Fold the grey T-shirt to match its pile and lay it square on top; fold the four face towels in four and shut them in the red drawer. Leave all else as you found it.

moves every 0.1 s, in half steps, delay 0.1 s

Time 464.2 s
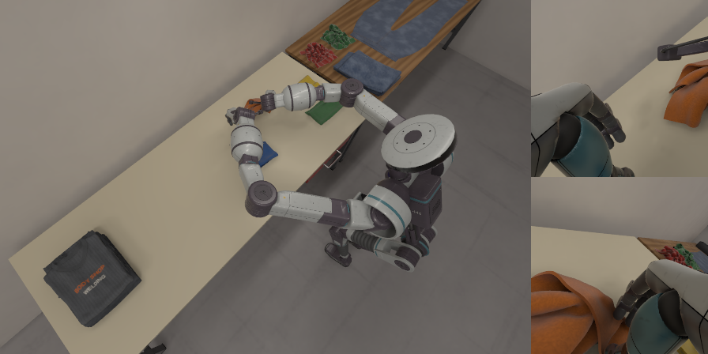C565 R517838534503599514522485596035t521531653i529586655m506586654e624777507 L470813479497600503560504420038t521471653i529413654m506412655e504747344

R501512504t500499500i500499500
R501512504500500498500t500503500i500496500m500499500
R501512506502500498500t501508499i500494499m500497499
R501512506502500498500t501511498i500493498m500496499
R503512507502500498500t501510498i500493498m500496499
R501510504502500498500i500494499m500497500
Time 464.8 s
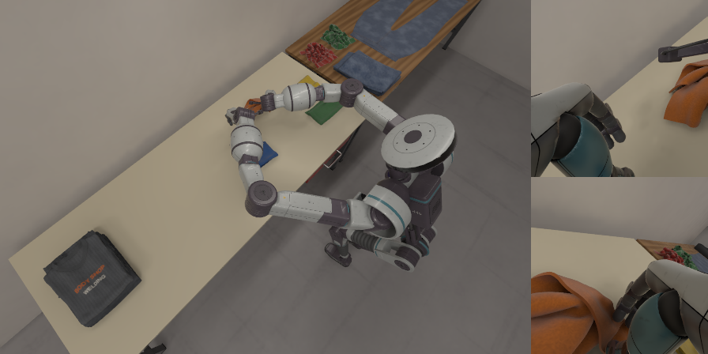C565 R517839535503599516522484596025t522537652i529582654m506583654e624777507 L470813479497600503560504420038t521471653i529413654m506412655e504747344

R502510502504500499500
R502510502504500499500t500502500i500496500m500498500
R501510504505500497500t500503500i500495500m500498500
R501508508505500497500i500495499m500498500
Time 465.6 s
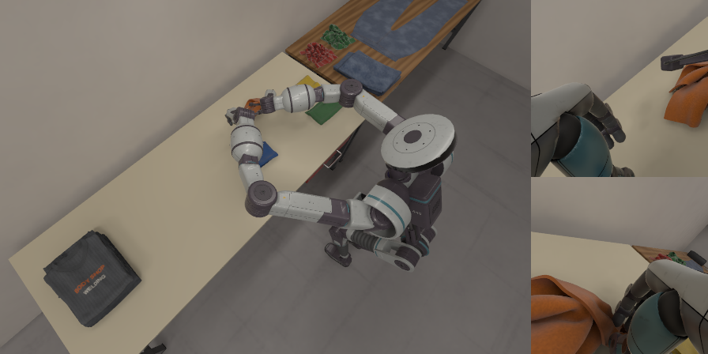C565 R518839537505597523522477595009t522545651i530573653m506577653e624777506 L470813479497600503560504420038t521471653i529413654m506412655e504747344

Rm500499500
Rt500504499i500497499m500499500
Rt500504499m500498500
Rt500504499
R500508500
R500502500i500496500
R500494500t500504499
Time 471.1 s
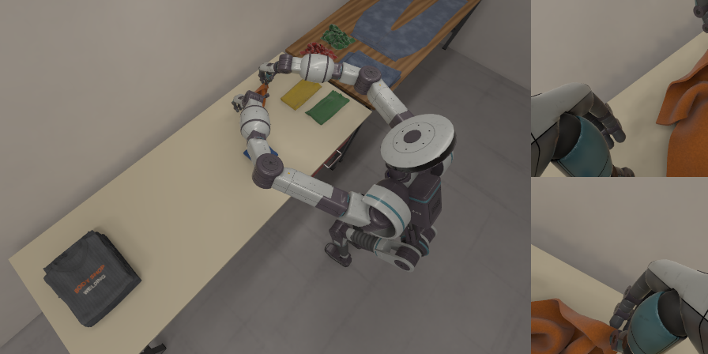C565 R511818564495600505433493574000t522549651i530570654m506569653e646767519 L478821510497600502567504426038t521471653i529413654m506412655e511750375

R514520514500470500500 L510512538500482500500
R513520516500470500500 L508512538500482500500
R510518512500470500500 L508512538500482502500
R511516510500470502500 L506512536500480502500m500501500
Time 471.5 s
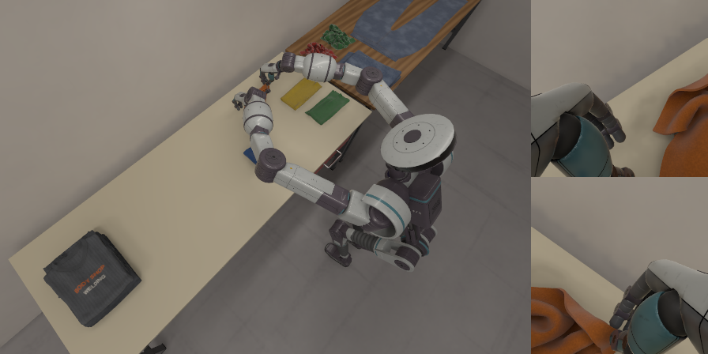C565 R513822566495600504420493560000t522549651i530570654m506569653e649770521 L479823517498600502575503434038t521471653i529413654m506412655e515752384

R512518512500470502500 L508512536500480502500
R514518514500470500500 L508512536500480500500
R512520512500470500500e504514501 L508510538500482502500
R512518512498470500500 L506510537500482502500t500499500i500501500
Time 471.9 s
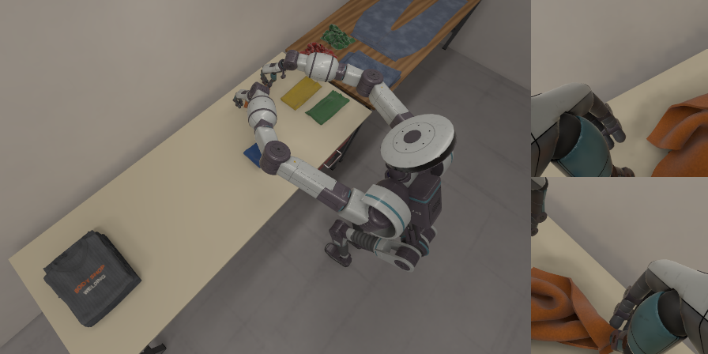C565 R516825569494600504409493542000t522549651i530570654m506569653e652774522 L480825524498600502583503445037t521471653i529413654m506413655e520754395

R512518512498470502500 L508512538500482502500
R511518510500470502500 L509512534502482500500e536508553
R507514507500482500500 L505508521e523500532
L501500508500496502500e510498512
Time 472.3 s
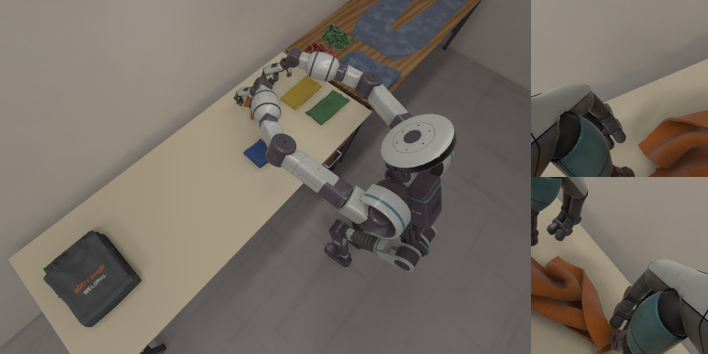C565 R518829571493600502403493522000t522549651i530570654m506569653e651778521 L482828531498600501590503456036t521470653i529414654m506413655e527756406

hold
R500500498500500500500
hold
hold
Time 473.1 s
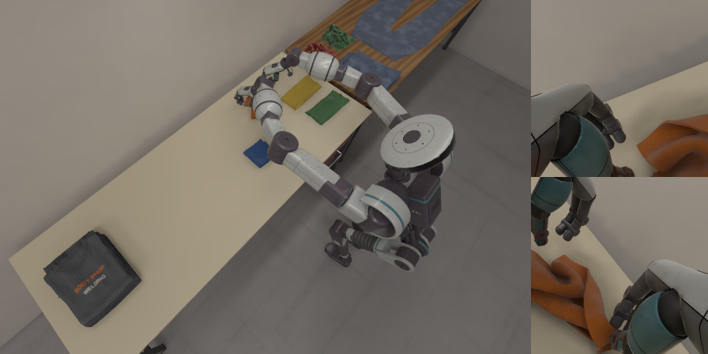C565 R518830571493600501402493519000t522549651i530570654m506569653e651779521 L482828532497600501591504458036t521470653i529414654m506413655e529756407

R500498500
hold
hold
hold
L502506523500498498500
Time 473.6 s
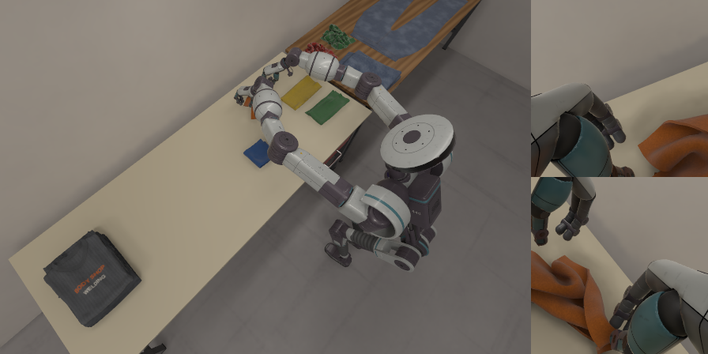C565 R518829571493600501402493519000t522549651i530570654m506569653e651779521 L482827532497600501591504458036t521470653i529414654m506413655e528756407

L505512545499496496500
L509516558497494495500
R502502502 L507514554
L505516533500498500500
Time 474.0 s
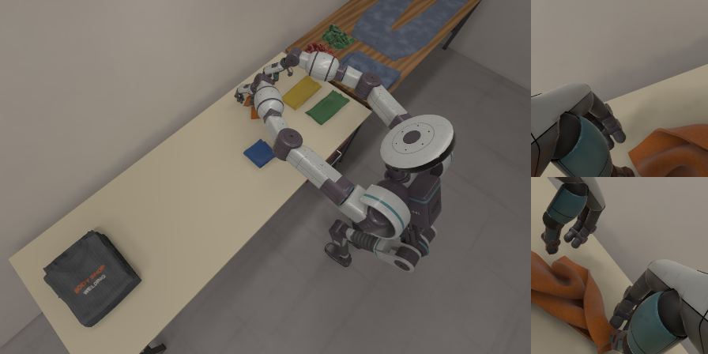C565 R518829571493600501402493519000t522549651i530570654m506569653e651779521 L482829539500600500592500460036t521470653i529414654m506413655e536761416

L500516512
L498516500
L500516500
L502518502
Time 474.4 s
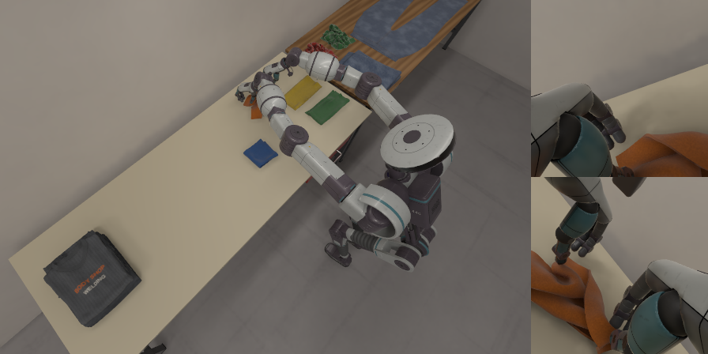C565 R518829571493600501402493519000t522549651i530570654m506569653e651779521 L483833543500600500592500461036t521470653i529414654m506413655e543766423

L502518502
L502518500
L500516500e504520503
L498516500
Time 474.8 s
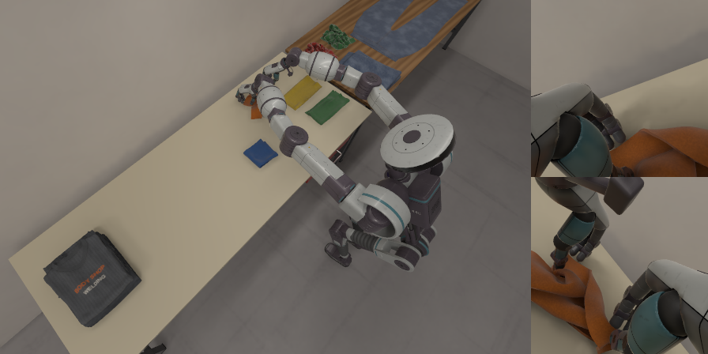C565 R518829571493600501402493519000t522549651i530570654m506569653e651779521 L483836543500600500592500461036t521470653i529414654m506413655e543768423

L500518500
hold
L500510500t500501500
Li501500500
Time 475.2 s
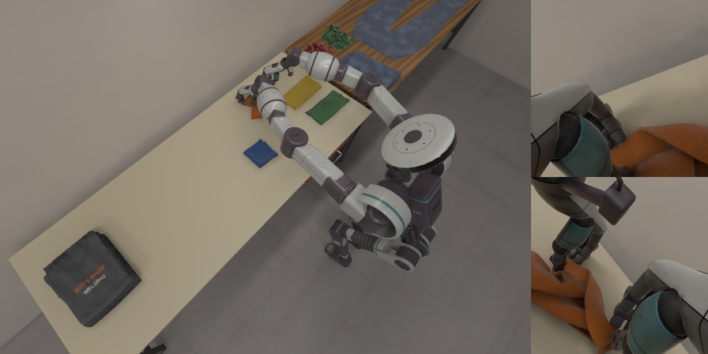C565 R518829571493600501402493519000t522549651i530570654m506569653e651778521 L483838543500600500592500461035t521469653i529414654m506413655e543770423

hold
Lt500499500i500501500m500502500
L502510500500500500500t500498500
Lt501494499i500504499m500503499
L502508498t501489498i500507499m500504499
L502508498
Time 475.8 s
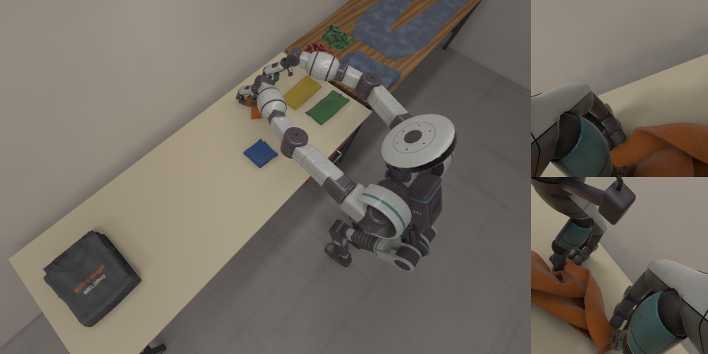C565 R518829571493600501402493519000t522549651i530570654m506569653e651778521 L483838543500600500592500461032t521467653i530415654m506415654e543770423

L502508498t501492498i500505499m500503499
L504508499500500500500t501495499i500504499m500503499
hold
L502506498498500498500t500497500
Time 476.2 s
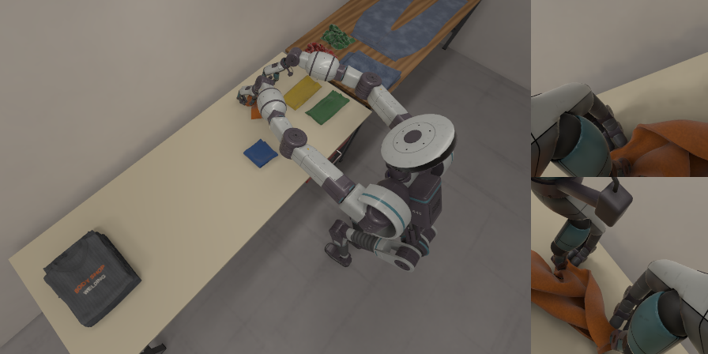C565 R518829571493600501402493519000t522549651i530570654m506569653e651778521 L484839543500600500592500461016t522458651i530423653m506420653e542770422

L505506497i500501500m500501500
L509506495t500498500i500501500m500502500
L509504495i500502500
L509504495t500499500m500502500
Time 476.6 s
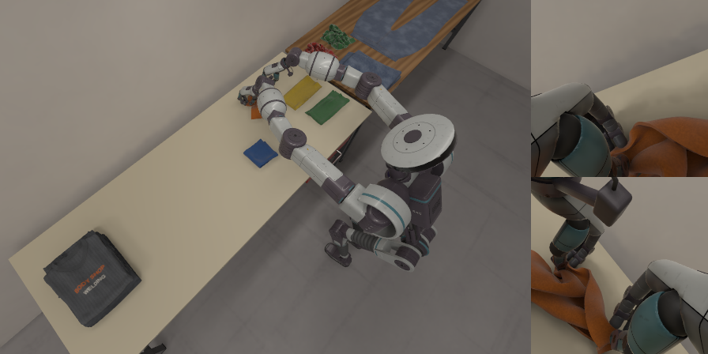C565 R518829571493600501402493519000t522549651i530570654m506569653e651778521 L486839542501600499592499461010t522453650i530424653m506421653e541770421

Li500502500
Li500502500m500502500
Lt500499500i500503500
Lm500502500
hold
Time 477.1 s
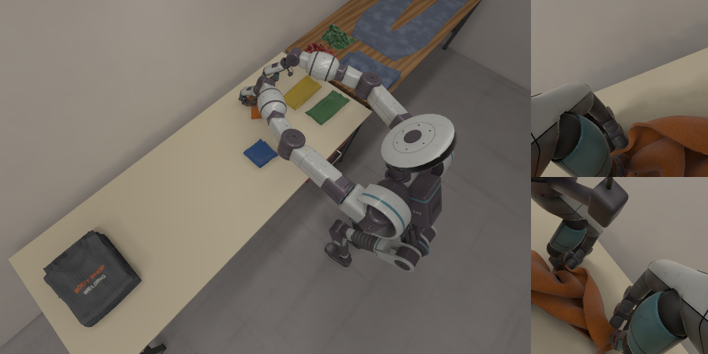C565 R518829571493600501402493519000t522549651i530570654m506569653e651778521 L487839542501600499592499461007t522452650i530426653m506424653e540769420

Lt500498500i500503499m500502500
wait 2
Lt500497500m500502500
L500506500i500503500
L500502500i500504499
L500496500t500497499m500503499
L500490500t500496499i500505499
L500484500m500503499
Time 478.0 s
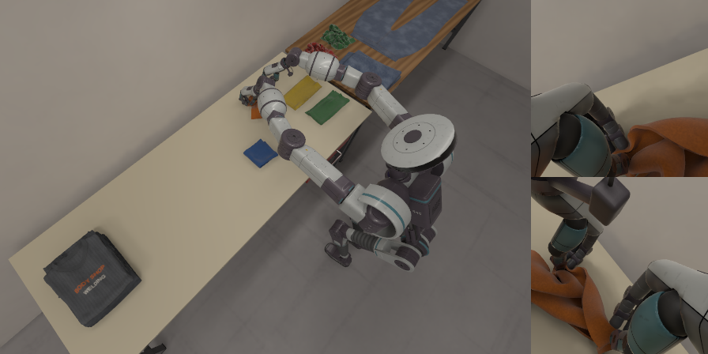C565 R518829571493600501402493519000t522549651i530570654m506569653e651778521 L487838542501600499592499461004t522451651i530427653m506426654e540769420

L500480500
L500480500t500496499i500504499m500502500
L500480500
L500480500t500495499i500504499
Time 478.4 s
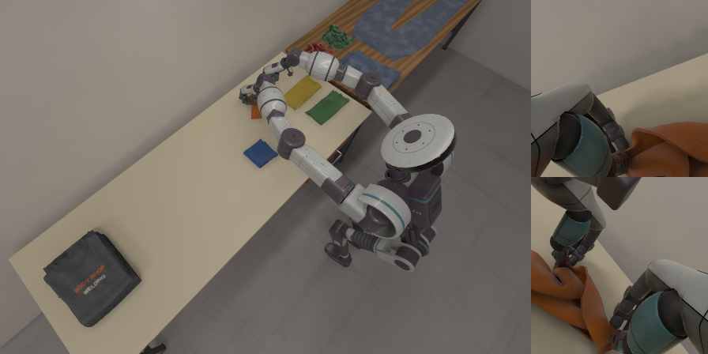C565 R518829571493600501402493519000t522549651i530570654m506569653e651778521 L487835542501600499592499461003t522451651i530429653m506428653e539767419

L500480500i500505499m500502500
L500482500m500502499
L500486500t500494498m500503499
Li499505498m500503499
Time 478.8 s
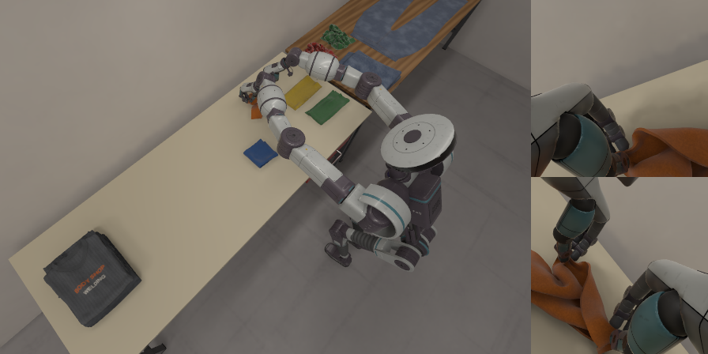C565 R518829571493600501402493519000t522549651i530570654m506569653e651778521 L487831542501600499592499461002t522451652i530429654m506428654e539765419

hold
hold
R501476496 L496476489500504500500
R499452492500502498500 L492448476502508502500
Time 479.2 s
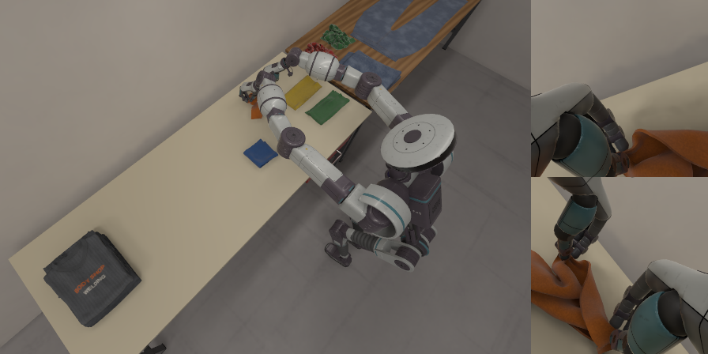C565 R518829571493600501402493519000t522549651i530570654m506569653e651778521 L487830542501600499592498461001t522451651i529429654m506429654e539765419

R500434486500504498500 L487430467501510504500
R499436480500506498500 L491432466502512502500i500506498
R503440482e511464506 L493436466502512502500e460456447
R503444482498504498500e511462506 L495438467502512502500e463454445
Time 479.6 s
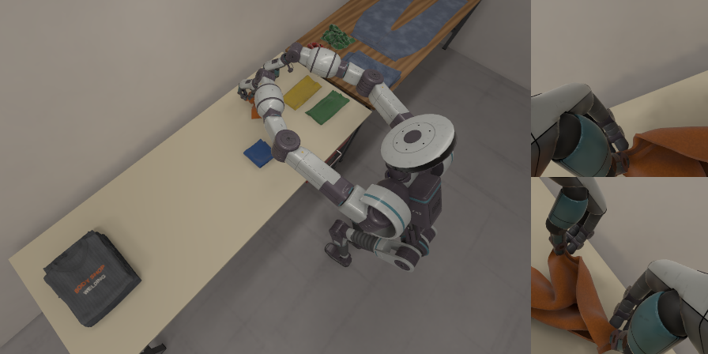C565 R518818568494600502403494522000t522549651i530570654m506569653e652773522 L485818536499600500589501455001t522451651i529429654m506429654e531758410

R504442478498504498500 L498438465502512502500e465460445
R502442474498506498500 L498440463500512500500e470468450
R502438474500506500500 L496436463500512500500
R503442470498508500500 L498440461500512500500
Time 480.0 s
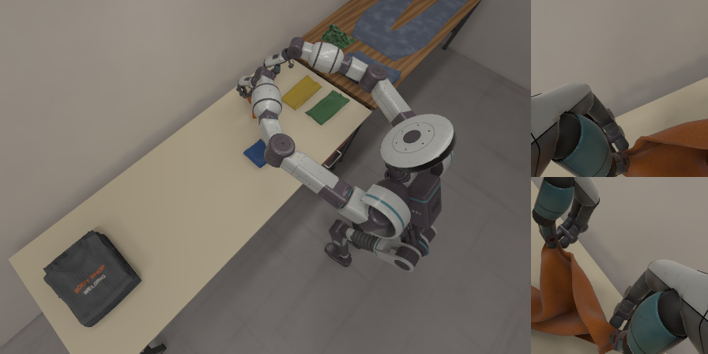C565 R519807564495600501403495525000t522549651i530570654m506569653e654766523 L484805529497600502585504447001t522451651i529429654m506430654e524750399

R503446470498508498500 L499442459500512498500
R502444466498508498500 L499442457500512498500e477468445
R502446462500508498500 L501444456500512498500e479468446
R507444459500510498500 L504444454500512500500e480470450
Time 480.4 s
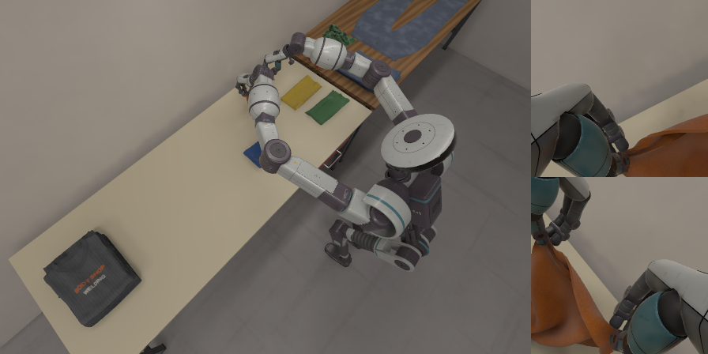C565 R520795558496600501405496530000t522549651i530570654m506569653e656760523 L484794521497600502580504440001t523451651i529429654m506430654e518744388

R511446457498510498500t501505499 L508446453498510498500e483474446
R514452456498510500500 L510448451498510498500
R517462456498508498500i499494498 L516452452498510498500
R519462457500508498500m500499500 L518454452500510500500
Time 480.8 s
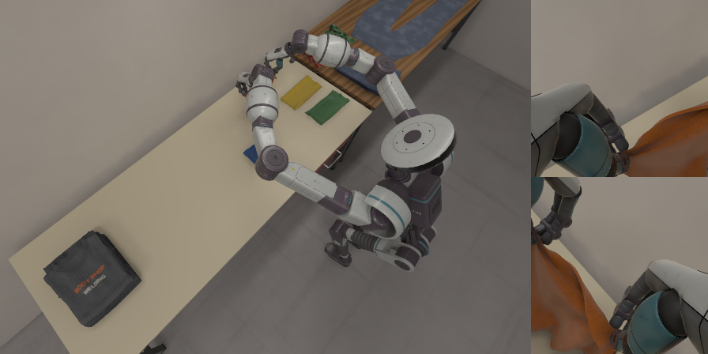C565 R522784549496600501407496537000t522549651i530570654m506569653e659754524 L486782511497600502575504434001t523451652i529429654m506430654e514738377

R522466451500508498500t501505498 L521456449500508500500
R527468448500510500500e528476505 L523460445498506498500e489478445
R529472448498510500500t501506498e530476505 L527460446498506498500e490476448
R529478450498508500500 L529466450e492482450
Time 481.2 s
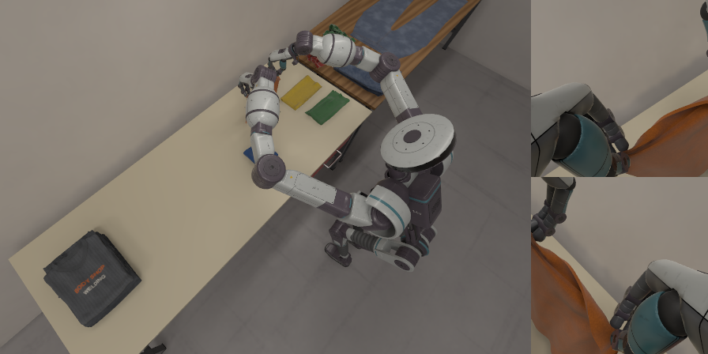C565 R526777540497600502410496543000t521549651i529570654m506569653e664749525 L490773501497600503571504430001t523451652i529429654m506430654e511734366

R519488469 L517480468e495490469
R508498489
L498500502
R498504502 L497504504498502500500
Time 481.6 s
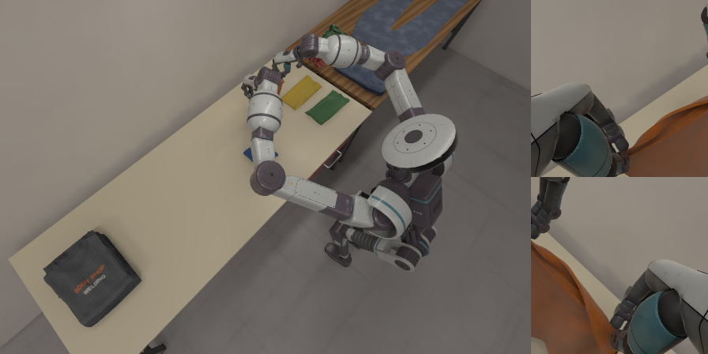C565 R530774533496600502412496546000t521550651i529570654m506568653e668747525 L494768494497600503570504429001t523451652i529429654m506430654e510731359

L500500500
hold
hold
hold
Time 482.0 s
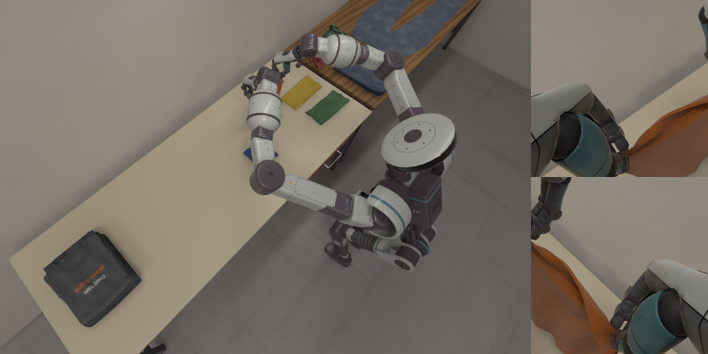C565 R530774533497600501411497546000t521550651i529570654m506568653e667747525 L494769494497600502569504428001t523451652i529429654m506430654e510732359

hold
hold
hold
hold
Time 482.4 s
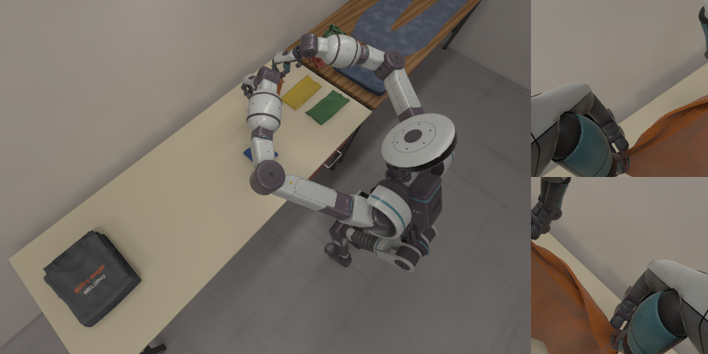C565 R530774533497600501411497546000t521550651i529570654m506568653e667747525 L494769494497600502569503428001t523451652i529429654m506430654e510732359

hold
hold
hold
hold
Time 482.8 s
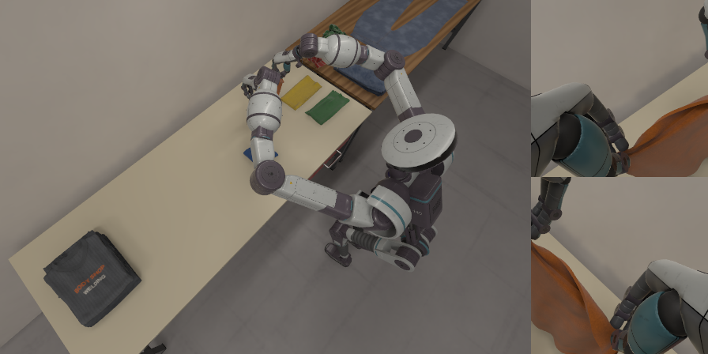C565 R530774533497600501411497546000t521550651i529570654m506568653e667747525 L494769494497600502569504428001t523451652i529429654m506430654e510732359

hold
hold
hold
hold
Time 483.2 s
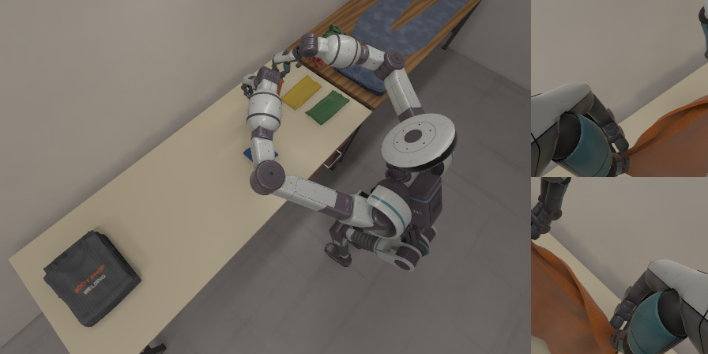C565 R530774533497600501411497546000t521550651i529570654m506568653e667747525 L494769494497600502569503428001t523451652i529429654m506430654e510732359

hold
hold
hold
hold
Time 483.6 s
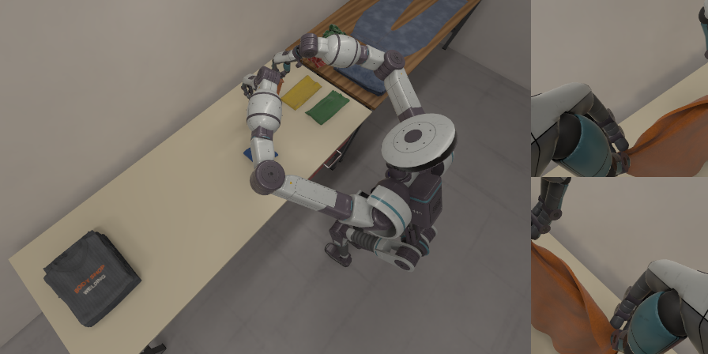C565 R530774533497600501411497546000t521550651i529570654m506568653e667747525 L494769494497600502569503428001t523451652i529429654m506430654e510732359

hold
hold
hold
hold
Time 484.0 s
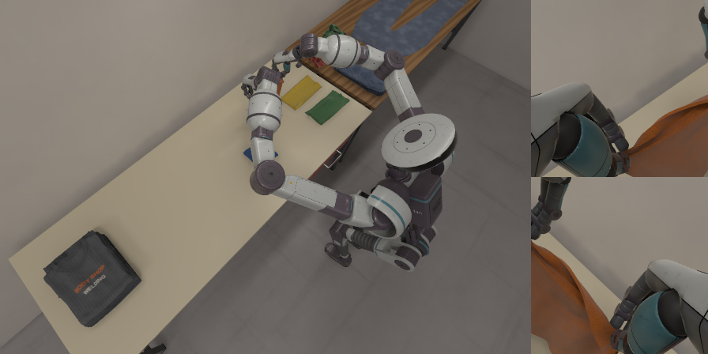C565 R530774533497600501411497546000t521550651i529570654m506568653e667747525 L494769494497600502569503428001t523451652i529429654m506430654e510732359

hold
hold
hold
hold
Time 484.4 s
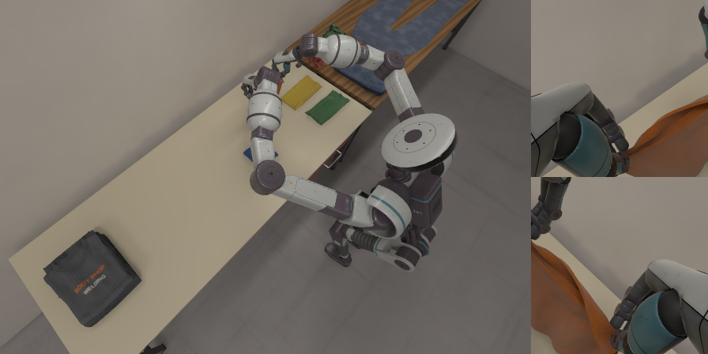C565 R530774533497600501411497546000t521550651i529570654m506568653e667747525 L494769494497600502569503428001t523451652i529429654m506430654e510732359

hold
hold
hold
hold
